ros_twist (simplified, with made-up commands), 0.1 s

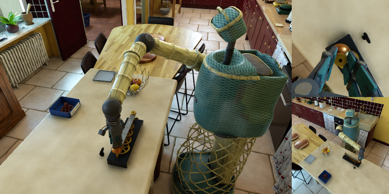R 705 324 177, 1 0 -100, 38 -92 0, 25. Base. Camera 615 1070 1037, -7 -79 -61, -100 9 0

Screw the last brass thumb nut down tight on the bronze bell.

twist: {linear: {x: 0.000, y: 0.000, z: 0.000}, angular: {x: 0.00, y: 0.00, z: -2.04}}
gripper: {position: 0.000}
cmd_vel: {linear: {x: 0.000, y: 0.000}, angular: {z: 0.00}}
